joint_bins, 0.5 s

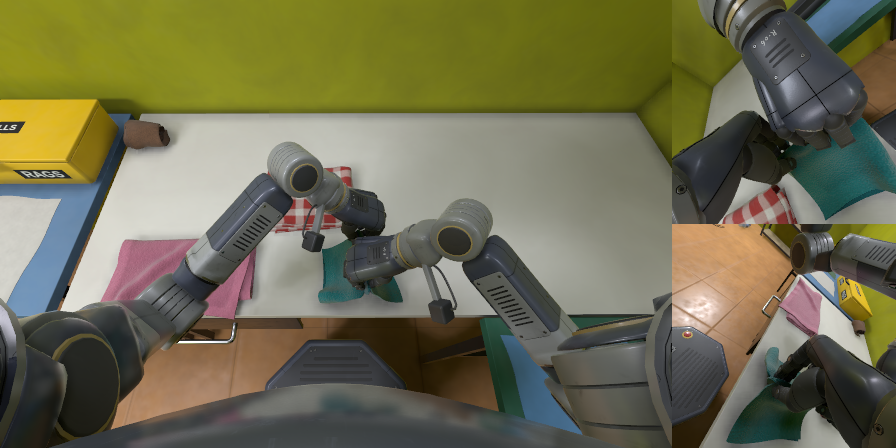R joints -97 -28 68 124 54 -83 -43, 270 -54 871, 0 0 -100, 3 100 0, 5, tips 14 30 125, 21 51 126, 5 50 126, -12 48 122, -28 49 109. L joints 17 28 -58 99 49 -84 -39, 364 -53 872, 0 0 -100, 0 100 0, 2, tips 17 -35 125, 20 -55 127, 2 -49 125, -13 -47 122, -28 -49 109. Torso joints 598. Base. Head 0 62. Camera 97 -1 1440, 47 0 -88, 0 -100 0

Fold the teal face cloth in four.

131 115 163 144 160 103 125 0 128 128 128 128 128 128 128 128 128 128 128 128 128 128 128 96 155 137 124 135 127 160 0 128 126 127 128 129 128 128 128 128 128 128 128 128 128 128 128 128 128 128 128 128
